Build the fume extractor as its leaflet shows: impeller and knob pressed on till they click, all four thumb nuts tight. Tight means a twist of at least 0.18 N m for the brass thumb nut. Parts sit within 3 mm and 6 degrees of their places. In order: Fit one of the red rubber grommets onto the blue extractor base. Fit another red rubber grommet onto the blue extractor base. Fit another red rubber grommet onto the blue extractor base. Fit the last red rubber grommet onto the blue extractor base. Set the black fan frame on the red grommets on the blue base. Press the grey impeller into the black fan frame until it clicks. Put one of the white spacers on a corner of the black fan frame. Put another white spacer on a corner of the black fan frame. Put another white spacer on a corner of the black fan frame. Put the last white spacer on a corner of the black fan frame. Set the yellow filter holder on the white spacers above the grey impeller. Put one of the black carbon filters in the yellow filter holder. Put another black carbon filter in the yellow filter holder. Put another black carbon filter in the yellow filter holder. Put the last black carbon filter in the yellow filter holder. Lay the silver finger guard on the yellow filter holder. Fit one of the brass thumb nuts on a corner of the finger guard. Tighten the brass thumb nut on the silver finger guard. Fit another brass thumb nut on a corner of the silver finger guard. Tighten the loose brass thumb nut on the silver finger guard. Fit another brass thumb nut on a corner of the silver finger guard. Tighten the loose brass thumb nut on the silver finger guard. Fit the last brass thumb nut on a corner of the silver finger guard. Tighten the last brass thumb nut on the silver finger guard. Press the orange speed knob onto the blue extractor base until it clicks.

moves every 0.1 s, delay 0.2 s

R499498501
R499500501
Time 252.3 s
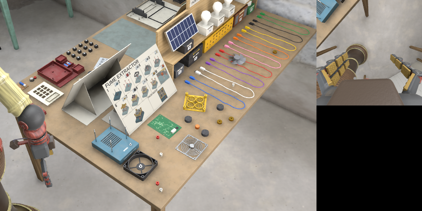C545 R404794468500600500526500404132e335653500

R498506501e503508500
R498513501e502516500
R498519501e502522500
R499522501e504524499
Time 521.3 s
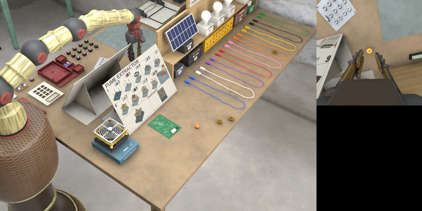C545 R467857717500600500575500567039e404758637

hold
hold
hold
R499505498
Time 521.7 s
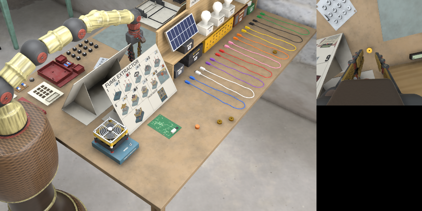C545 R467858716500600500575500567039e404758637

R499514498
R499523498
R500526499
R500524498
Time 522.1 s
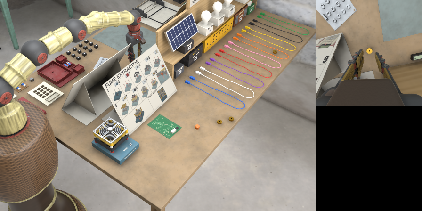C545 R467861716500600500575500567039e404760637

R499519498
R498511498
R498506498
hold
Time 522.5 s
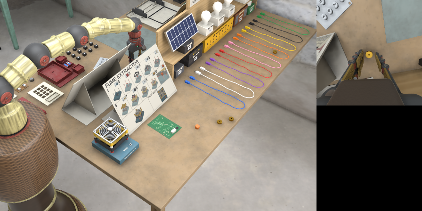C545 R468872716500600500575500567039e405768638

R499500498
R499498498
hold
hold
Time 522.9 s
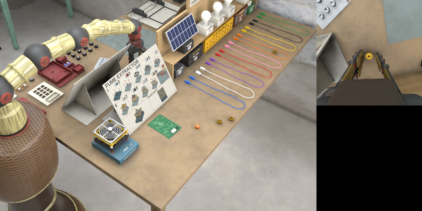C545 R468874716500600500575500567039e405770638

hold
hold
R498497497
hold
hold
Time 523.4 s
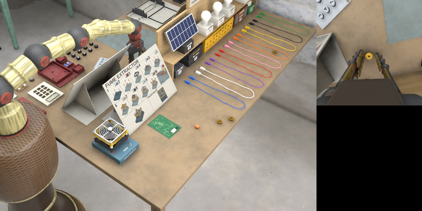C545 R468874716500600500575500567039e405770638

hold
hold
R499498498500500500472
hold
hold
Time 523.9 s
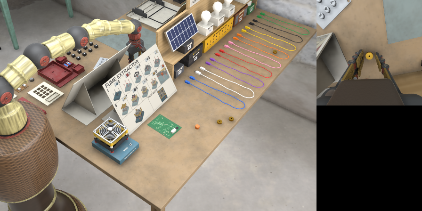C545 R468874716500600500575500567039e405769638

hold
hold
hold
hold
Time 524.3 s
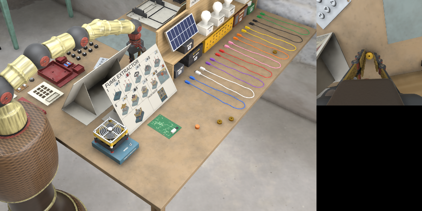C545 R468874716500600500575500567023e405769638

hold
hold
hold
R498488498
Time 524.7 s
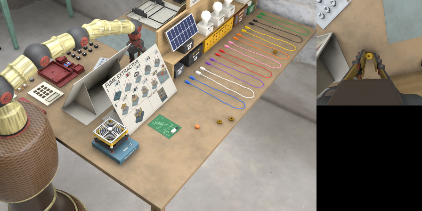C545 R468874716500600500575500567022e405769638

R498476498
R498461499
R497453498
R498446498
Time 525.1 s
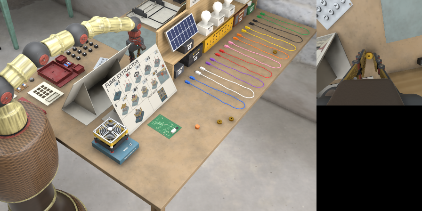C545 R468870716500600500575500567022e405765637

R497444498
R498443498
R498443498
R496443496
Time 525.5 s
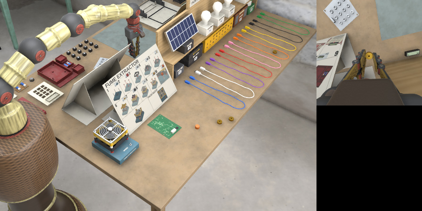C545 R467848716501600501575499567022e403751635

R494444492
R491444487499501500500
R489446481499502500500
R486450476500503500500
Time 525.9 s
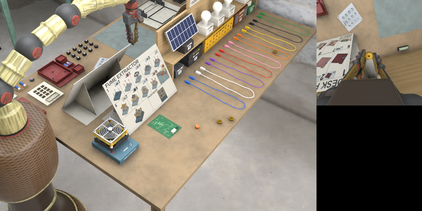C545 R465822714501600500575499566022e400737632

R484453471500503501500
R484457465499503501500
R485463460499504501500
R487471454499506501500
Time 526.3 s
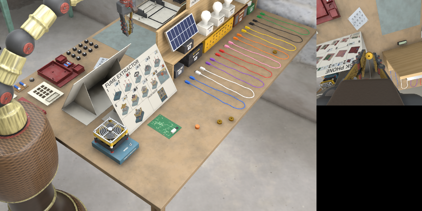C545 R459801704501600501577499563022e394717623

R489478449499507501500
R492487446499507501500
R494494445499508501500
R495498444499508500500
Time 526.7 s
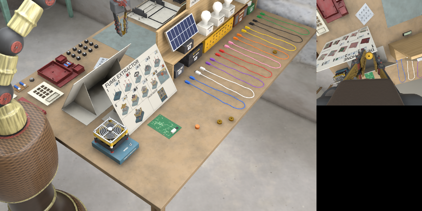C545 R454790684501600501583499556022e386699608

R495498444499508500500
R494498443499507500500
R494498444499507500500
R494498444499507501500
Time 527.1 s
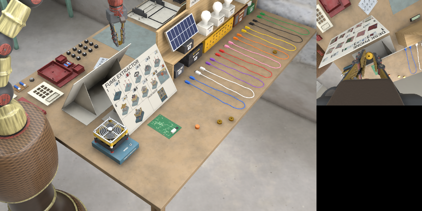C545 R452789663501600501588499548022e379688593

R494498444499508501500
R494498445499508500500
R494498445499507500500
R494498444499507500500
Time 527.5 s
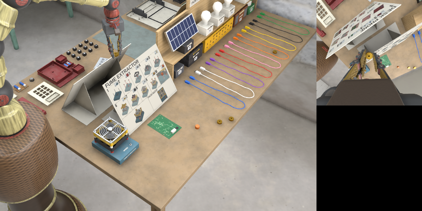C545 R450789636500600501593500536022e372681580

R495497444499508500500
R494497444499508500500
R494499445499507500500
R494501445499507500500
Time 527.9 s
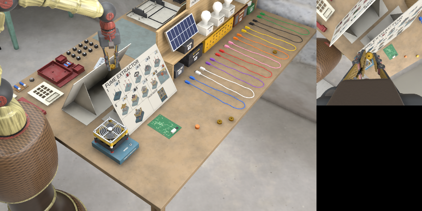C545 R448789615501600501596499527022e364676568

R495504445499508500500
R496509446498508500500
R498515447498506501500
R499522450499505500500
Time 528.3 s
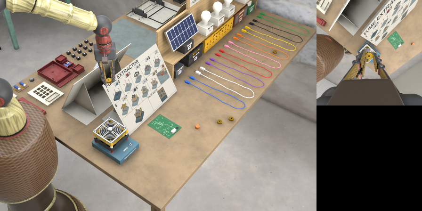C545 R446790588501600501599499514022e357674560

R500527452499505500500
R501530455499505499500
R501534457499504500500
R501536462499504500500
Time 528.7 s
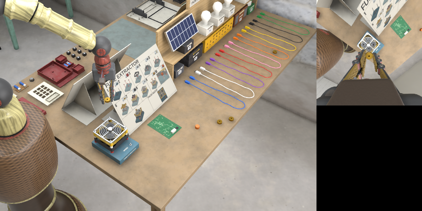C545 R446799570500600501600500507022e359675556

R500538468498504499500
R500537479
R499536490
R499529497
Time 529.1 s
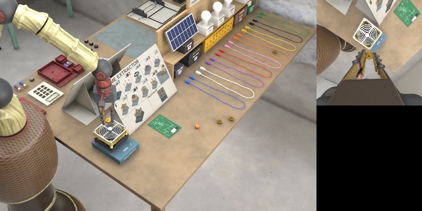C545 R447817552500600500600500501022e367679552

R499520499
R499509500
hold
hold
